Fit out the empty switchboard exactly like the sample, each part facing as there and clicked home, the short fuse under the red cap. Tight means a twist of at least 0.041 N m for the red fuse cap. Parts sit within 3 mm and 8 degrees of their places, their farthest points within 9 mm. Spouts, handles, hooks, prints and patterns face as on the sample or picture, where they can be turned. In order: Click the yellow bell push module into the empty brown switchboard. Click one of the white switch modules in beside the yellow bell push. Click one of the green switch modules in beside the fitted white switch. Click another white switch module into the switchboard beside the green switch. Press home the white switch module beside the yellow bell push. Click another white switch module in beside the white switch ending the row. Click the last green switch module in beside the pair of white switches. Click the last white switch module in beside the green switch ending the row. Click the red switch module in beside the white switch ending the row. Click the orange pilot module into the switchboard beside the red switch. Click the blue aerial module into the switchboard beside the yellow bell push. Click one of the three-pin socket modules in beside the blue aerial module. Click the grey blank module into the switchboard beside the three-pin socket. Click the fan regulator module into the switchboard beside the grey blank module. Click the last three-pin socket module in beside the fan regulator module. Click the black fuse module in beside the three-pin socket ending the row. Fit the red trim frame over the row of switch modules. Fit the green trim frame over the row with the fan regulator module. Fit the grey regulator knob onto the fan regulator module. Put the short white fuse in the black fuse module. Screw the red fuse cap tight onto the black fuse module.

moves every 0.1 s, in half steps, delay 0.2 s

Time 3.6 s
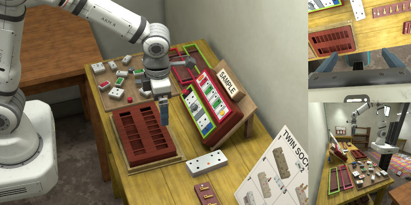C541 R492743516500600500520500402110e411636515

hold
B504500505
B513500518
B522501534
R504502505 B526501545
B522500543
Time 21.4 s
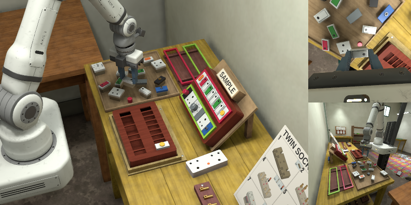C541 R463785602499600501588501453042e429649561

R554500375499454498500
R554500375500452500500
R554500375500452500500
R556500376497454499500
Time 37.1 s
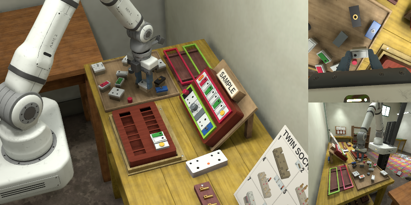C541 R475792610500600500573501432042e437658568

R516490419498584501500
R515500405500596500500
R516500402500600500500
R517500404500600500500
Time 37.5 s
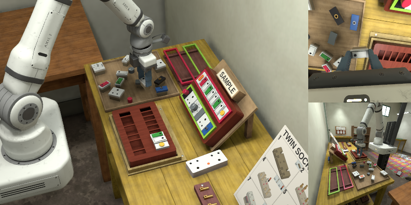C541 R477785600500600500543500410042e435652560

R517500404498600501500
R517500404498600501500
R516500402498602501500
R518500401500602500500
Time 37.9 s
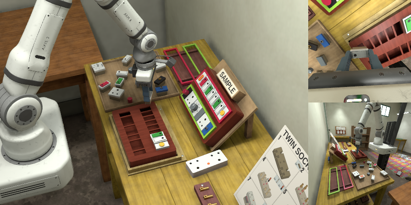C541 R480785581500600501475500403042e437648550

R518502406500598500500
R514510420498584501500
R511520437498566501500
R506522462497540499500
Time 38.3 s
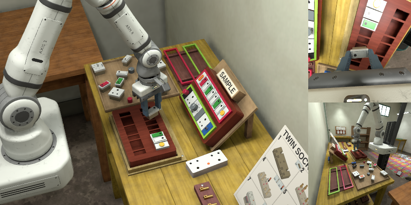C541 R483785561499600501419500442042e439646540

R503516484
R499506498499504498500
R500502500500500500500
hold
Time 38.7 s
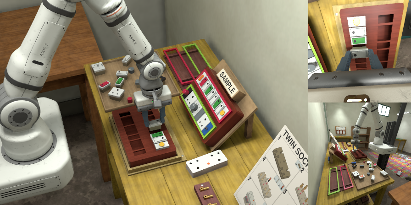C541 R484788552500600500404500470042e443647537

R500500500
hold
hold
R500508500
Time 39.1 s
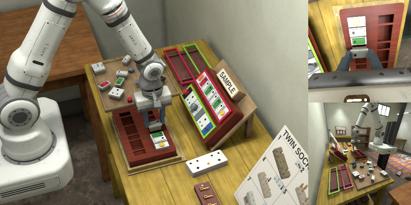C541 R484789552500600500404500471042e443648537

R500516500
R501520502
R501518502
R500518500
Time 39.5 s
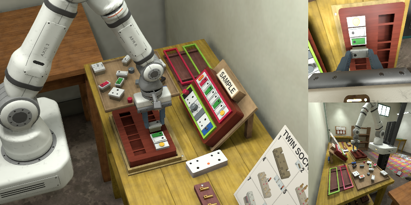C541 R484790552500600500404500470042e444648537

R500522500
R500530500
R500532500
R500524500
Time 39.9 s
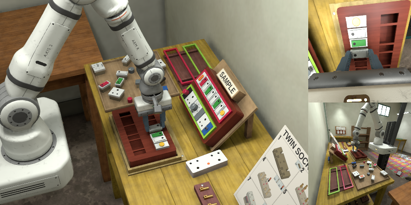C541 R484794552500600500404500470042e447651538

hold
hold
R500524500
R500536500
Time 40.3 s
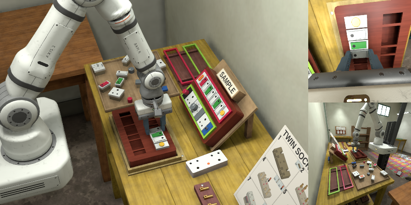C541 R484797552500600500404500470042e450653540

R500540500
hold
R504502501500500500500
hold
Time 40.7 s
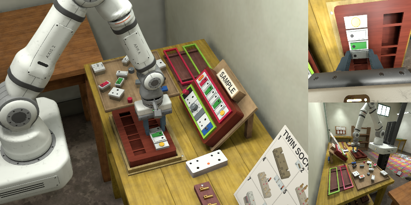C541 R484798552500600500404500470043e450653540

hold
hold
hold
R500502500500500500510
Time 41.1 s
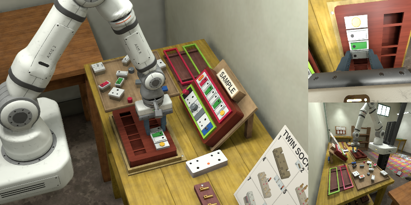C541 R485798553500600500404500470042e450653539

R500500500498500501508
R500490500
R500478500
R501462497
R503458491502500499487
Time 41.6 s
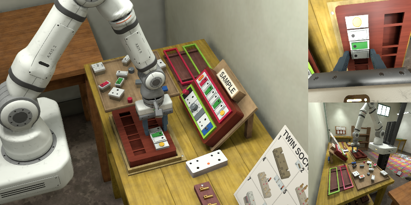C541 R485798553500600499404499470050e450653540

R508472472
R512490454
R514502447
R514506453
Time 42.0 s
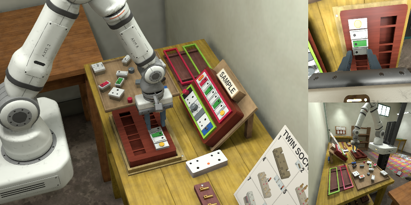C541 R486791550500600500404500470037e445649536

R507508470
R504508486
hold
R500502500
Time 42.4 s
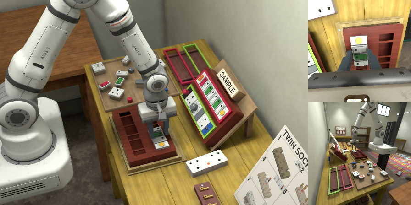C541 R488792541500600500404500470037e447649531

hold
hold
R500508500498498501500
R500518500
R500526500
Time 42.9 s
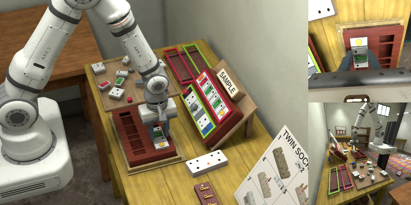C541 R488792541500600500404500470037e448649531

R502528499
R500530500
R500536500
R500540500
